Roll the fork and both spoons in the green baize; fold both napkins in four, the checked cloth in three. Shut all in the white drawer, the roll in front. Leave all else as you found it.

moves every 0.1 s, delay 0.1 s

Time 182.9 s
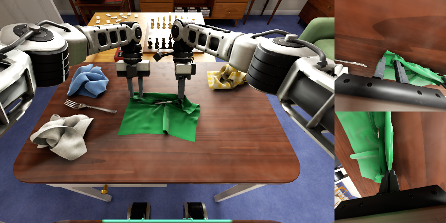C555 R512609343501591458500542591002e549545306 L470613347500590457600500501024e443541307 E500554

hold
L500500500500500500497
L500496501501500500500
L500491501502500500500
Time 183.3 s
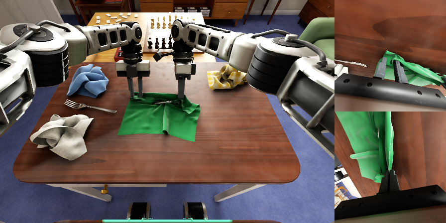C555 R512609343501591458500542591002e549545306 L470612347500591458600500500021e443540307 E500554

L500484502504501499500e485480502
L500479502505501499500e480477500
L501480501507504498500e479477500
L503485500507507496500
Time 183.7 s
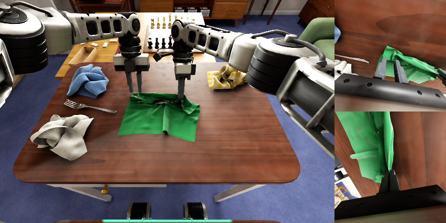C555 R512610343501591458500542591002e549545306 L470605348501594465600498497021e435532308 E500554

L505491499507511494500
L506497498507513493500
L506500497507514493500
L506500498507515493500
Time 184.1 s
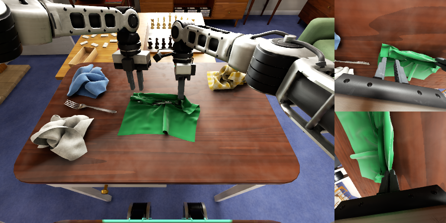C555 R512610343501591458500542591002e548545306 L472603347504597475597490479021e428528307 E500554

L506500498507515493500
L506501497507515493500
L506501497507515493500
L507500497507514493500
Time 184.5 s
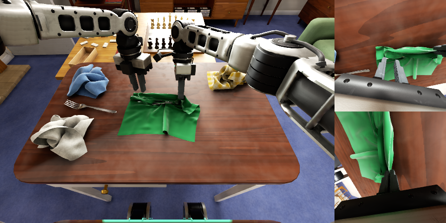C555 R512610343501591458500542591002e548545306 L474603346509598483590485458021e423527306 E500554

L507500497507514493500
L506500497507515493500e489498496
L506501496506515493500
L507500497506514493500
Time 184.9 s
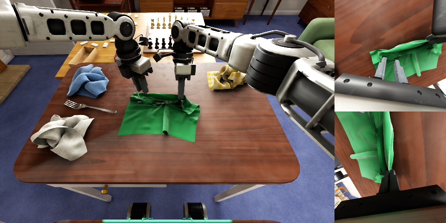C555 R512610343501591458500542591002e548545306 L478603345517598491574481436021e417527304 E500554

L507500497507514493500
L507500497507515493500
L507500497507515493500
L507500497507515493500
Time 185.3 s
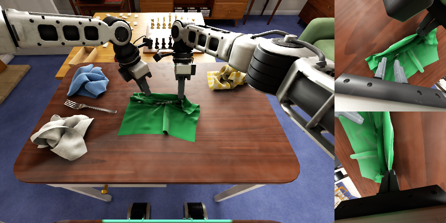C554 R512610343501591458500542591002e549545306 L481603344525597496558482421021e414528302 E500554

L507500496507514493500
L507499496507514493500e493502497
L507499496507515493500
L507499496507515493500
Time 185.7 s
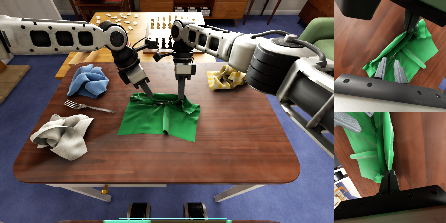C554 R512609343501591458500542591002e549545306 L484602342535594500538486409021e410530300 E500554

L507500496507514493500
L507500496507514493500
L508500496507514493500
L508502496506513494500
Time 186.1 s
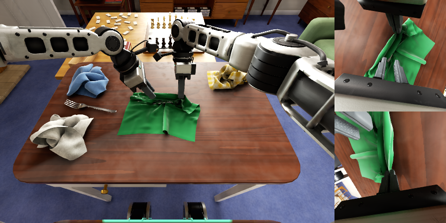C555 R512609343501591458500542591002e549545306 L487602340546589501513494401021e406534298 E500554

L509506496505511495500
L511509496503508497500
L510509498502504498500
L507508499
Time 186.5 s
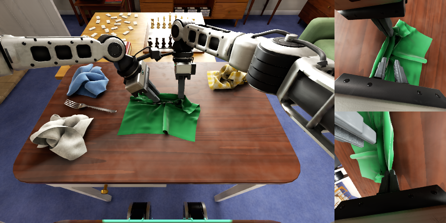C555 R512609343501591458500542591002e549545306 L491605339550586500500500400021e407538298 E500554

L504505500
hold
hold
hold
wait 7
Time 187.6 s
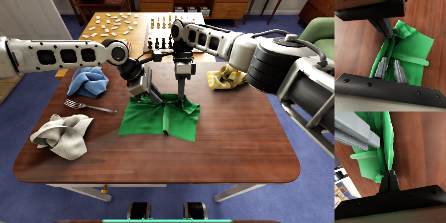C555 R512609343501591458500542591002e549545306 L492606339550586500501500400021e408539299 E500554

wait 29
R500499500499500501500 L500499499501500501500
L500498498504500503500
R500497499499500500500 L501497497507499505500e502485503
R500496499 L501496496509498507500
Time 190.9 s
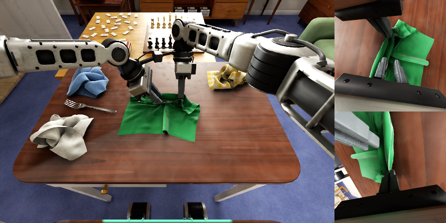C555 R512609343500590457500543590002e548545306 L492606338549587502501502400021e408537299 E500554

R500495500498500500500 L501495495511498509500
R500495500 L501495494513499510500
R500494500498500500500 L501494494513499510500
R500494499498500500500 L501494495513498510500
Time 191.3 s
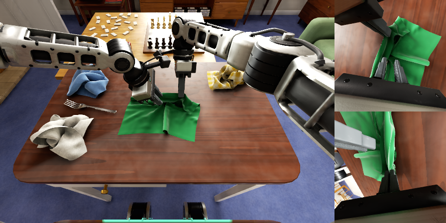C555 R512607343500590455500545590002e547544306 L493604336537591518502519402021e410529300 E500554

R500494499498500500500 L501494496513497509500
R500495500498500500500 L502496495513496509500
R500495500 L503497496513496509500
R500495500499499499500 L504498496513496508500
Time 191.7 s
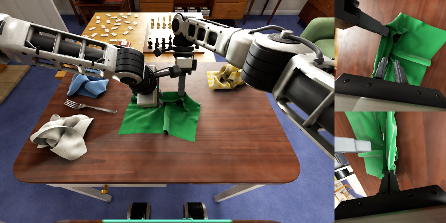C555 R512604343500588452500548588002e545543306 L494602334521589539501540408021e417525303 E500554

R500495500499500499500 L504498496514495508500
R500495499499500500500 L504498496514495508500
R501495500499500500500 L504498496512495508500
R501495500498500500500 L503498496511496507500
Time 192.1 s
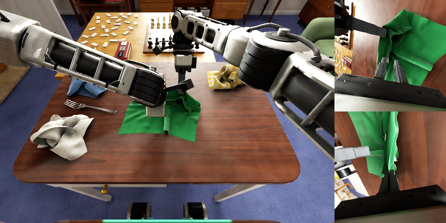C555 R512603343501587452500548587002e544542306 L495601332510582556502556417021e424526306 E500554

L502498497508497505500
R499498500 L501499499505498503500e514499502
Re500498499
L500499500
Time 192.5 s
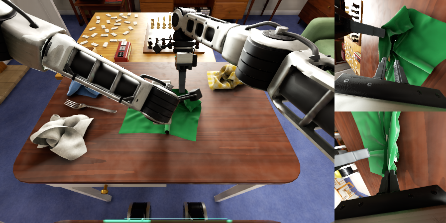C554 R512601343501587450500550587002e542542306 L496600331501575566501566425021e432527307 E500554

L500499500500500500500
hold
hold
hold
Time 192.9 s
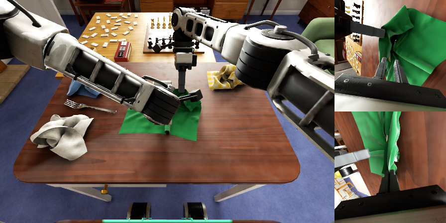C555 R512601343501587450499550587002e542541306 L496600331500575567501567425021e433526307 E500554

R501500499501500500500 L497499498498500500500
L493498497496500500500
R500500498502500500500 L486495496493500500500
R499501497504500500500 L481493494490500500500
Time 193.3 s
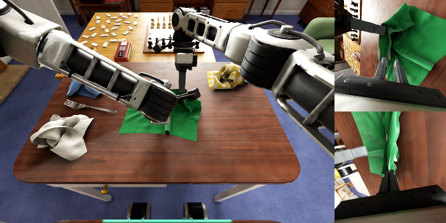C555 R512601342501588452500548588002e546542307 L493599330500578562501562422021e429525307 E500554

R500501497505500500500 L477492492487500500500
R500501497505500501500 L476492491486500500500
R500501495507500500500 L475492492486500500500
R501502492508500500500 L476494494486500500500
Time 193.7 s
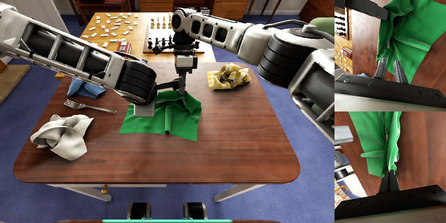C555 R512602341501591458499542591002e553542307 L484596327500588548501548412021e419521304 E500554

R501503489510500501500 L476495497487500500500
R501505487512500501500 L476497499488500500500
R501505485514500500500e530496496 L476499500488500500500
R501504484514500500500e526493496 L477499500488500500500
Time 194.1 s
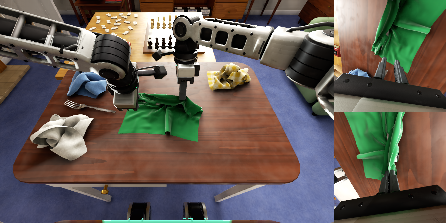C555 R512604336500597477499523597002e570541306 L472594326501596528501528404021e405518297 E500554

R501504485514500500500e523495495 L477499499488500500500
R500504486513500500500e518499495 L478499500489500500500
R500505486512500500500 L482499501490500500500
R501505487511500500500 L487500501492500501500
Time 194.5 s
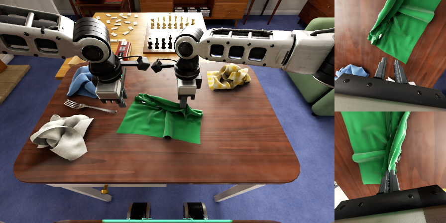C555 R512606329500600497500503600002e578540304 L463594326501599511501511401021e399518293 E500554

R501506489509500500500 L493501502495500501500
R501507490508500500500 L497502502497500500500
R501507491507500500500 L499503502497500500500
R501506491507500500500 L500503503497500500500
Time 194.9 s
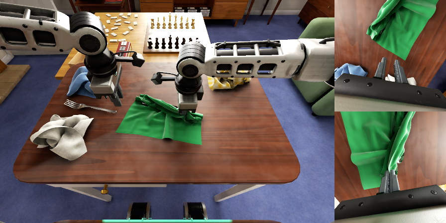C554 R513608325500599510500490599002e582541302 L461594326501600505500505400021e399519293 E500554

R501506490507500500500 L500503503498500500500
R501506490507500500500 L500502502498500500500
R501506491507500500500 L500502502498500500500
R501505493506500500500 L500502502498500500500e505497503
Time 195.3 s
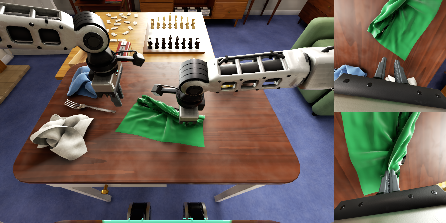C554 R513611321500598520500480598002e583542302 L461595327501600502500502400021e400519293 E500554

R500504495505500500500 L500502501e502497501
R500503496 L500500501499500500500
R500501498501499500500 L500500501
hold
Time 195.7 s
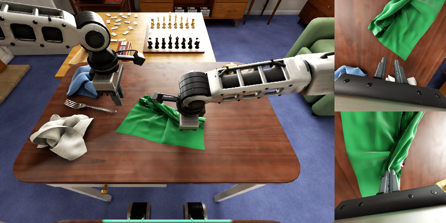C555 R513612319500597526499474597002e584543301 L461596328501600499500499400021e401519294 E500554

R500500500
hold
R500500500500500500518
hold
hold
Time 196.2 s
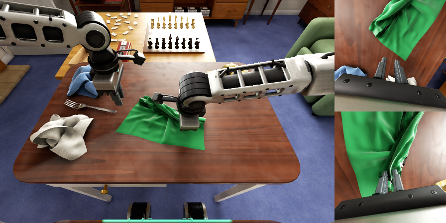C555 R513612319500597526499474597020e584543301 L461596328501600499500499400021e401519294 E500554

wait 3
R500497500499500500540
R500494499497501500500
R499489500494501500500
R498486501491501500500
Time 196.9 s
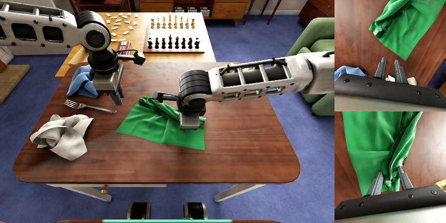C555 R513610319500597523500477597060e584542301 L461596328501600500500500400021e401519294 E500554

R497487503490504500500
R495489505490507500500
R492491507490509500500e487493506
R491493509490511500500e485496506
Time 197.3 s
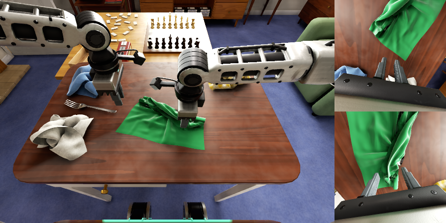C555 R512605320501600508507492599060e580539303 L461596328501600500500500400021e401519294 E500554

R490494510491512500500
R490495510491512500500
R491495510492511500500
R492496508492510500500
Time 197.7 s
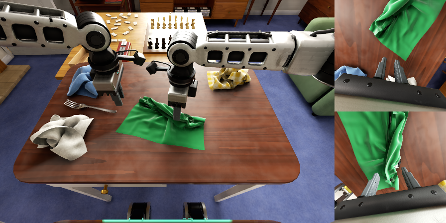C555 R508603324501600495522504597060e575540305 L461596328501600500500500400021e401519294 E500554

R494497506494507500500
R496498504497504500500
R499499502499502500500
hold
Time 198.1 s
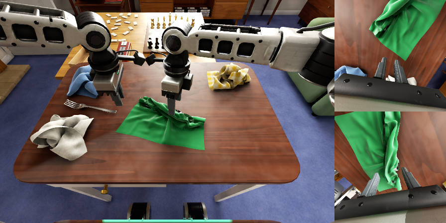C555 R505601327500599486533513593060e571540306 L461596328501600500500500400021e401519294 E500554

hold
R503499500501500501466 L504500499500501499505
R508498499503500503500 L508500499500502498500
R515497498505501505500 L516500498500503497500
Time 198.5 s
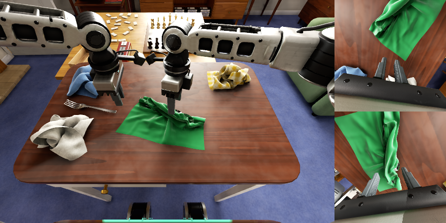C555 R506601327500599487533513593051e572540306 L462596328501600500500500400025e401519294 E500554

R521495496506501507500 L522500498500505495500
R526494495507500508500 L527500497499506494500
R528493495508500509500 L529500497499506494500
R527493495509501510500 L530500497499506493500
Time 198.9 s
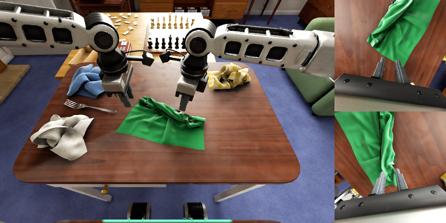C555 R514599326490599496533508594026e586540301 L471596327508600499493499400026e404521297 E500554

R526494494508501510500 L530501496499507492500
R524496492507501511500e540498468 L531503496499507492500e512506507
R522498491507501512500 L532505495499507491500e513508507
R519500489506501513500 L532507494498507490500e511512506
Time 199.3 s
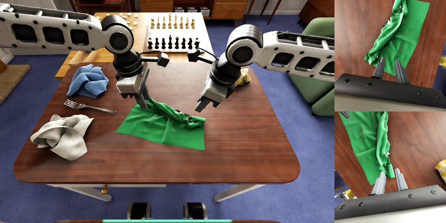C555 R525596323475596508534501594026e605540288 L484597325518598496483499401026e410524300 E500554

R516501488505501513500 L532508494498507489500
R514502488505501513500 L532509493497507489500
R514503488504501513500 L531511493497507490500
R513502489503501511500 L527512494498505492500
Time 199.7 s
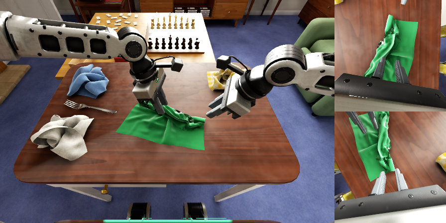C554 R533597317455587518536500593026e620540268 L500601322534593489471499404026e417533303 E500554

R510502492503501507500 L522512495499504494500
R506502495502501504500 L514511496
R504502497 L508509497
L503505499500500499500
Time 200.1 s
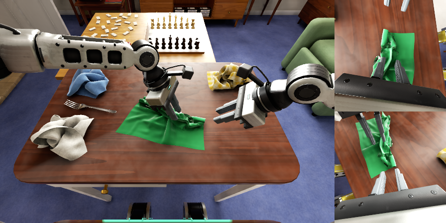C555 R537598314447582522537500593026e624539260 L508606320540591485466500406026e421537304 E500554

hold
hold
hold
L500501500
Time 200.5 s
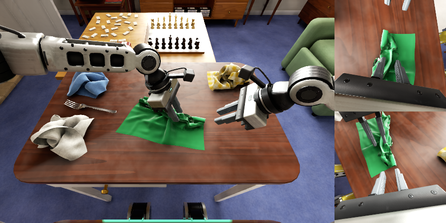C555 R538598314447582521537500593026e624539260 L508606320540590485466500406026e421538304 E500554

L500503499
L501506499
L502508499e503500501
L502509499
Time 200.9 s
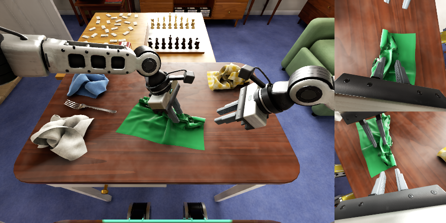C554 R538598314447582521537500593026e624539260 L509608320540590485466500406026e421539304 E500554

L502509500
L501507500
L500506499
hold
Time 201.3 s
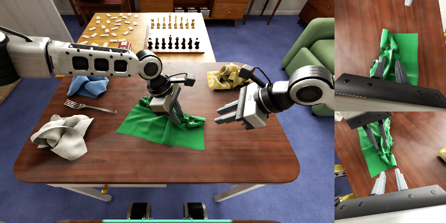C554 R538598314447582522537500593026e624539260 L509610320541590486466501406026e422539304 E500554

hold
hold
L499502499
hold
